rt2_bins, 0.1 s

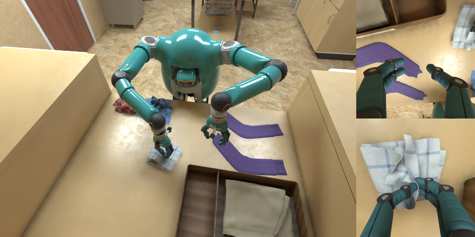R 580 -26 35, 11 7 -99, 23 97 9, 0, tips 0 -5 142, 12 7 145, -12 7 145. L 529 208 167, 0 1 -100, -23 -97 -1, 44, tips 0 31 146, 12 -30 147, -12 -30 147. Base. Camera 1015 179 878, -62 -17 -77, -21 98 -5

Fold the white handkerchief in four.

0 128 131 128 128 128 128 255 128 128 128 128 128 128 128 128 128 128 128 128 128 128 128 164 128 128 128 128 128 128 128 128 128 128 128 128
